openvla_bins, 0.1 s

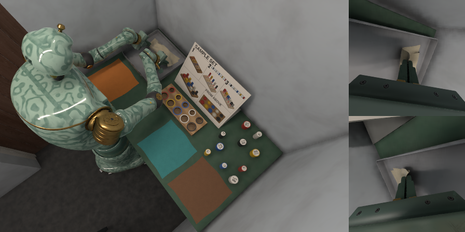R -53 -350 1318, 49 -7 87, -63 66 40, 2. L -174 -492 1366, 47 -9 88, 63 -66 -41, 2. Base. Camera 1164, -1 -34 -94

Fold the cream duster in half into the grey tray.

126 131 130 127 127 129 7 125 130 129 127 127 129 2 128 128 128
